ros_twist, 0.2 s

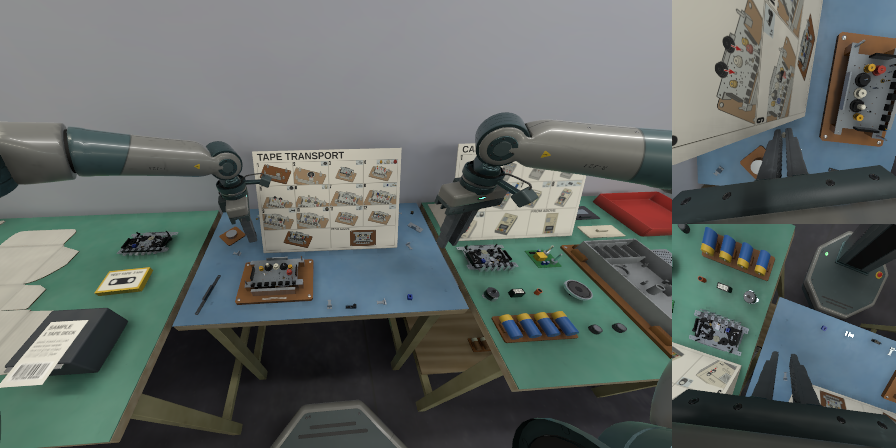R 488 -312 134, -1 0 -100, -19 98 0, 21. L 625 220 42, 0 0 -100, -97 -25 0, 8. Base. Camera 138 -6 557, 71 -5 -70, -7 -100 0

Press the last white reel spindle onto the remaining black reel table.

right_twist: {linear: {x: 0.000, y: 0.000, z: 0.000}, angular: {x: 0.00, y: 0.00, z: 0.00}}
right_gripper: {position: 0.021}
left_twist: {linear: {x: -0.133, y: -0.018, z: 0.101}, angular: {x: 0.01, y: 0.04, z: 0.04}}
left_gripper: {position: 0.000}
cmd_vel: {linear: {x: 0.000, y: 0.000}, angular: {z: 0.00}}
